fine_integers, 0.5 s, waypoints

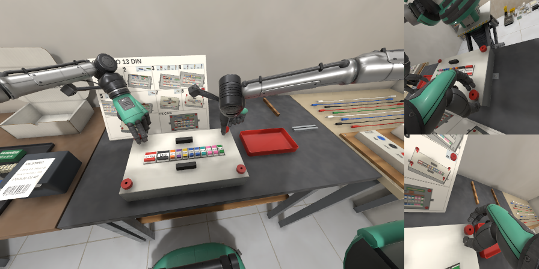R 497 -166 82, 0 0 -100, 83 -56 0, 37, tips 15 21 125, 24 73 125, 6 73 125, -10 40 66, -21 39 59. L 498 154 80, 0 1 -100, 81 59 0, 36, tips 15 -21 124, 23 -73 125, 6 -73 125, -10 -40 66, -21 -39 59. Base. Head -9 38. Camera 144 -13 426, 69 -12 -72, -15 -99 2
49743,-16622,8184,27748,14659,13,3691,1475,2109,12453,2365,7302,12522,626,7298,12522,-966,4016,6578,-2108,3950,5946,49829,15372,8003,-14239,-27930,-66,3637,1497,-2139,12410,2345,-7265,12510,608,-7286,12504,-1006,-3997,6598,-2127,-3882,5947,0,0,0,-1554,6649

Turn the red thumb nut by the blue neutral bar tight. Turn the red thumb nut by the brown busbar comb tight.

49756,-16662,8194,16762,26628,62,3713,1486,2086,12455,2363,7308,12520,624,7305,12519,-969,4009,6531,-2169,3951,5959,49801,15371,8120,2612,-31234,-61,3682,1505,-2114,12411,2327,-7216,12536,606,-7335,12502,-1014,-4010,6521,-2155,-3951,5910,6,4,2,-1539,6639
